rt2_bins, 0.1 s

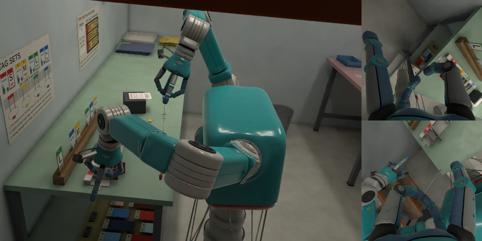R 280 113 381, 33 24 -91, -94 0 -34, 0, tips 0 -5 111, 75 0 121, 0 6 111, -75 0 122. L 436 273 186, 21 -18 -96, 98 -1 21, 13, tips 0 13 111, 95 0 110, 0 -13 111, -96 0 108. Base. Camera 224 1045 788, 0 -89 -46, -100 -4 8

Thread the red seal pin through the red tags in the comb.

0 128 128 123 128 128 128 255 128 128 128 128 128 128 128 128 128 128 128 128 128 128 128 128 128 128 228 128 128 128 128 128 128 128 128 128 128 128 128 128 128 128
